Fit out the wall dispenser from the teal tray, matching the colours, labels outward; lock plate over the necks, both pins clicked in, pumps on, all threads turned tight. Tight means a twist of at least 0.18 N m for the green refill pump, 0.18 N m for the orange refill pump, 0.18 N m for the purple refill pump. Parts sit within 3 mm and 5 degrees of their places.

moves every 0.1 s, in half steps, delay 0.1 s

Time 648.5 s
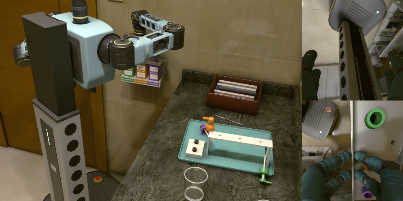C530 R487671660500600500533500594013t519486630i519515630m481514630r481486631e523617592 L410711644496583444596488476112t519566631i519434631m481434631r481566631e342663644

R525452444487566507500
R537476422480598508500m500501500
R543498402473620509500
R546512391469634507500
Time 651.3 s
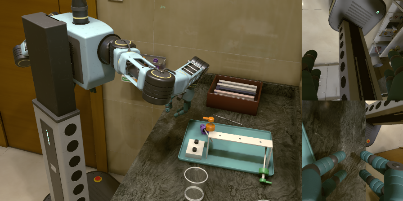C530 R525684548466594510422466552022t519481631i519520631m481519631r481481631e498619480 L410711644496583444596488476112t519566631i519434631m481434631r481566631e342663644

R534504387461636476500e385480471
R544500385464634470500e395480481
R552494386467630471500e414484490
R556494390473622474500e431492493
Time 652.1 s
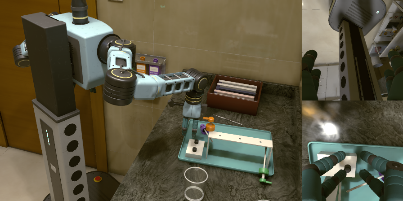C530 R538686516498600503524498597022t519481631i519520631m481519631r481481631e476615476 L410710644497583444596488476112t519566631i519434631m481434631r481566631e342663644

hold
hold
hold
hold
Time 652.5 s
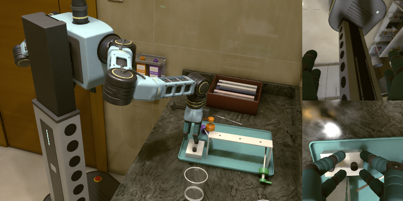C530 R539688515500600502529499596022t519481631i519520631m481519631r481481631e476615476 L410711644496583444596488476112t519566631i519434631m481434631r481566631e342663644

hold
R500500503
R501500504
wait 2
R500498503
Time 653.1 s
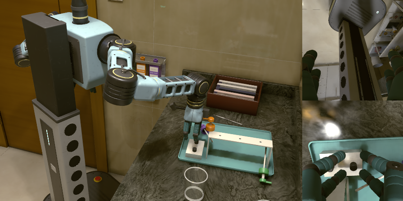C530 R540688516500600502529499596022t519481631i519520631m481519631r481481631e477615476 L410711644496583444596488476112t519566631i519434631m481434631r481566631e342663644

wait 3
R499502501497500497500
R499506501496500493500
R499510501493498487500
R497512503493498484500
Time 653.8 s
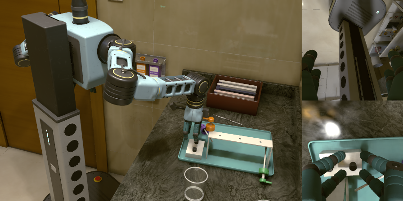C530 R540689516503600500529499596022t519481631i519520631m481519631r481481631e476615476 L410711644496583444596488476112t519566631i519434631m481434631r481566631e342663644

R497512503493498487500
R499510501
R499512501
R500512500
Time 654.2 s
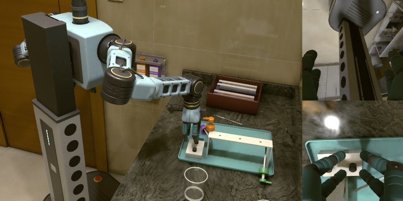C530 R540690516508600497528500596022t519481631i519520631m481519631r481481631e475614476 L410711644496583444596488476112t519566631i519434631m481434631r481566631e342663644

R500512500
R500512500
R500512500
R499510501
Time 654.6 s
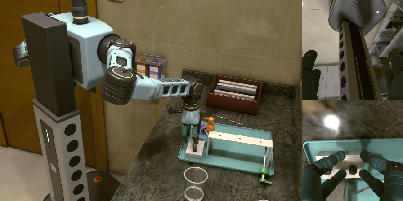C530 R540692516508600497528501596022t519481631i519520631m481519631r481481631e476614476 L410711644496583444596488476112t519566631i519434631m481434631r481566631e342663644

R500508500
R500508500
R500508500
R499508501
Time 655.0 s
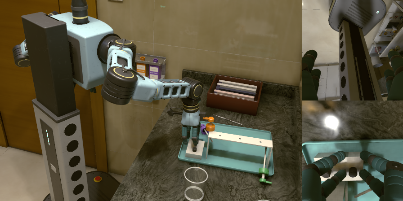C530 R540694516508600497528501596022t519481631i519520631m481519631r481481631e476614476 L410711644496583444596488476112t519566631i519434631m481434631r481566631e342663644

R499506501
R499500501
hold
Rr500499501
hold
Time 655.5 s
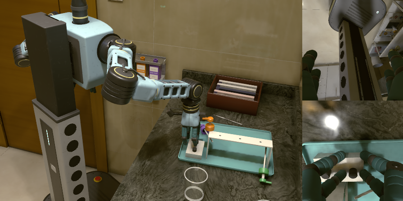C530 R540694516508600497528501596022t519481631i519520631m481520631r481481631e476614476 L410711644496583444596488476112t519566631i519434631m481434631r481566631e342663644

hold
R500500500
R500498500r500499501
R501498501
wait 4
R500498500
hold
Rr500501500
hold
Rr500501499
hold
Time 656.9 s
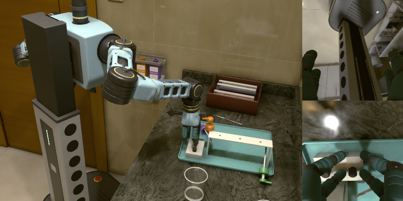C530 R540693516508600497528500596022t519481631i519520631m481520631r481481631e476614476 L410711644496583444596488476112t519566631i519434631m481434631r481566631e342663644

hold
Rt500505500i500494500m500482496r500517496
Rm500479493r500520493
hold
Rm500477488r500523488
hold
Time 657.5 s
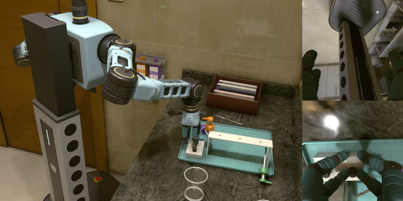C530 R540693516508600497528500596012t519486631i519514631m481514630r481487630e476614476 L410711644496583444596488476112t519566631i519434631m481434631r481566631e342663644

Rm500477488r500523488
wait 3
R499484501
R499470501
R499458501
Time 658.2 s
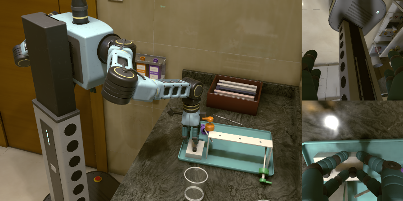C530 R540692516508600497528500596012t519486631i519514631m481513630r481487630e476614476 L410711644496583444596488476112t519566631i519434631m481434631r481566631e342663644

R500454500
R500448500
R500442500
R500430500e483500499
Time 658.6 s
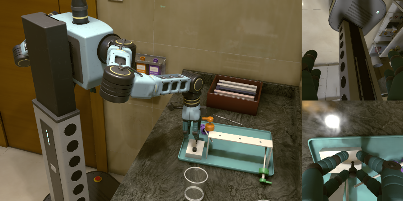C530 R540685516508600497528500596012t519486631i519514631m481513630r481487630e474613476 L410711644496583444596488476112t519566631i519434631m481434631r481566631e342663644

R500420500e482502498
R497412500e487502501
R497406500e492502500
R499402501
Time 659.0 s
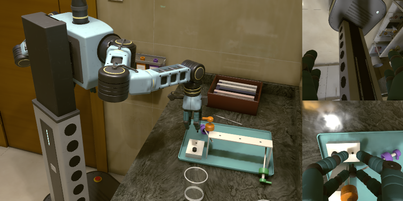C530 R540671516508600497528500596012t519486631i519514631m481513630r481487630e471613476 L410711644496583444596488476112t519566631i519434631m481434631r481566631e342663644

R500402506500498500500
R496416534503488506500
R492434570505478514500
R485462616506464521500
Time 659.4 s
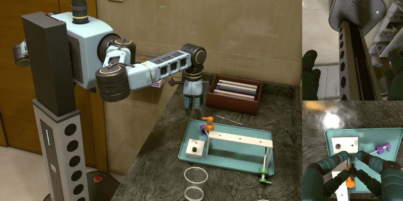C530 R539658520507600498524500597012t519486631i519514631m481513630r481487630e475612476 L410711644496583444596488476112t519566631i519434631m481434631r481566631e342663644

R479488651508452529500e641500519
R473504673508444529500e664510535
R467512681508442529500e678514558
R461512684508442526500e680520581
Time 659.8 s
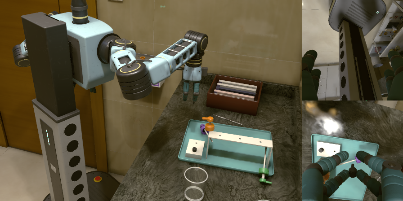C530 R536656543492600501498498600012t519486631i519514631m481513630r481487630e498612480 L410710644496583444596488476112t519566631i519434631m481434631r481566631e342663644

R454512685508442523500
R448510685508442520500
R444510683507442516500
R439508683507444513500e637538673
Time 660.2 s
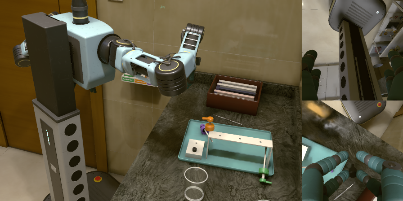C530 R530658568482598500472495596012t519486631i519514631m481513630r481487630e524617498 L410711644496583444596488476112t519566631i519434631m481434631r481566631e342663644

R434506682507446510500e612536691
R430504680507448504500e587530698
R426504679507448502500e562524702
R422502677509450497500
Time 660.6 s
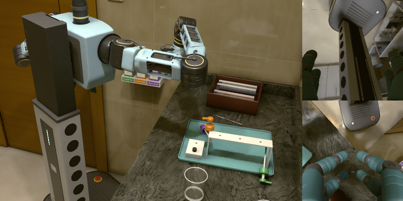C530 R521659595477597496446491584012t519486631i519514631m481513630r481487630e540622527 L410711644496583444596488476112t519566631i519434631m481434631r481566631e342662644

R418504675509454495500e514500700
R416502674510456490500e493478695
R412502672512458489500
R411502671513458485500
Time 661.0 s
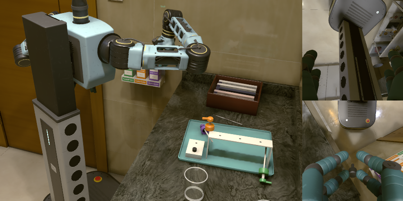C530 R509659622481598494427490567012t519486631i519514631m481513630r481487630e541621558 L410711644496583444596488476112t519566631i519434631m481434631r481566631e342663644

R408502668513460482500
R407504667516462479500
R407506664519464477500
R407510658522466477500
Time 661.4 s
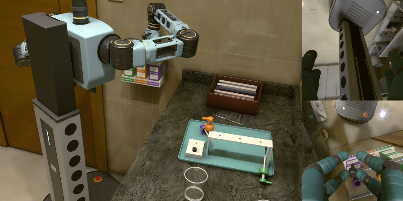C530 R494660651492600497412494548012t519486631i519514631m481513630r481487630e530617584 L410711644496583444596488476112t519566631i519434631m481434631r481566631e342663644

R413514647523468475500
R434528617519476479500
R458540581516484485500
R480536546
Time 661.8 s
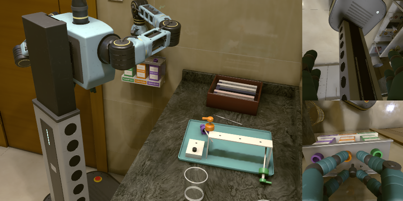C530 R483662670501600505406499535012t519486631i519514631m481513630r481487630e515616599 L410711644496583444596488476112t519566631i519434631m481434631r481566631e342663644

hold
hold
hold
hold
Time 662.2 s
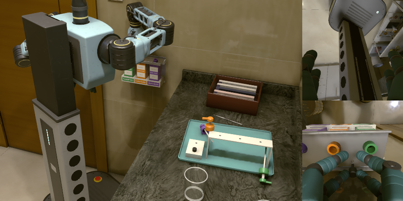C530 R482666674503600508406501533012t519486631i519514631m481513630r481487630e513617601 L410711644496583444596488476112t519566631i519434631m481434631r481566631e342663644

hold
R500500497
hold
R500500494
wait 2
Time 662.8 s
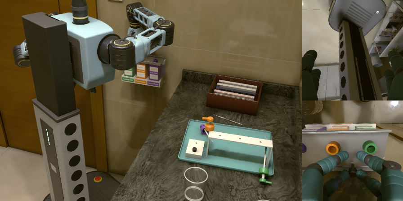C530 R482666674504600509406501533012t519486631i519514631m481513630r481487630e513617601 L410711644497583444596488476112t519566631i519434631m481434631r481566631e342663644

R500498494
hold
hold
hold
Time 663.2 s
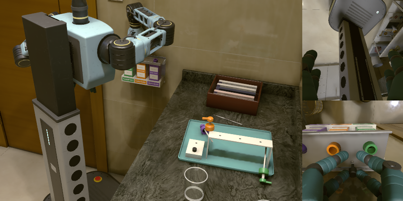C530 R482666674504600509406501533012t519486631i519514631m481513630r481487630e513617600 L410711644496583444596488476112t519566631i519434631m481434631r481566631e342663644

R501506499500498500500
R501512499
R501516499499498501500
R501514499
R501512499
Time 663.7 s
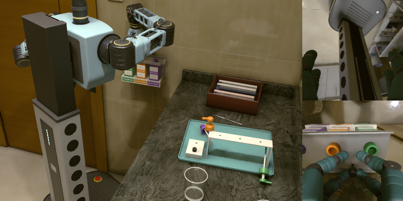C530 R482668674503600508405500532012t519486631i519514631m481513630r481487630e513618600 L410711644496583444596488476112t519566631i519434631m481434631r481566631e342663644

R500510497
hold
hold
hold
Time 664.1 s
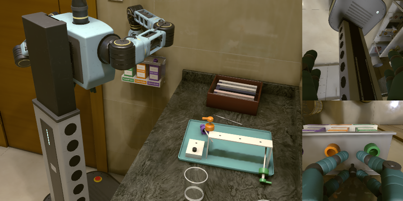C530 R482670674503600508405500532012t519486631i519514631m481513630r481487630e513618600 L410711644496583444596488476112t519566631i519434631m481434631r481566631e342663644

hold
Ri500499500m500499500r500501500
Rt500507498i500489496m500492497r500508497
Rt500515493i500477489m500479490r500521490
Rt500522488i500468480m500467480r500533480
